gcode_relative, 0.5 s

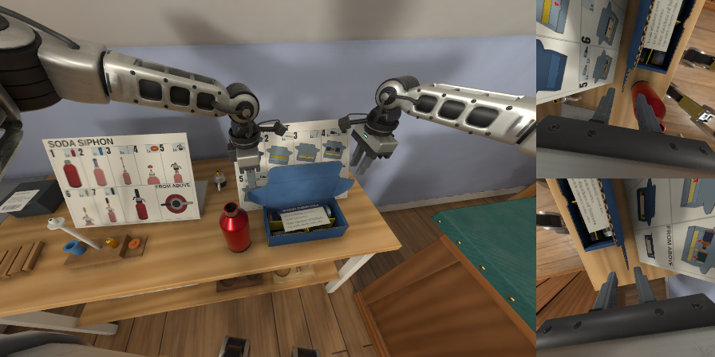R 539 -208 213, -1 4 -100, 97 26 0, 28. L 458 94 211, 1 -4 -100, -97 -26 0, 34. Base. Camera 119 9 566, 69 8 -72, 11 -99 0

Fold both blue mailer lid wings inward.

T1 G91 G1 X-0.3 Y2.3 Z-53.8 A0.0 B0.0 C0.0 S27.7
T2 G91 G1 X0.3 Y-1.0 Z-53.2 A0.0 B0.0 C0.0 S28.4
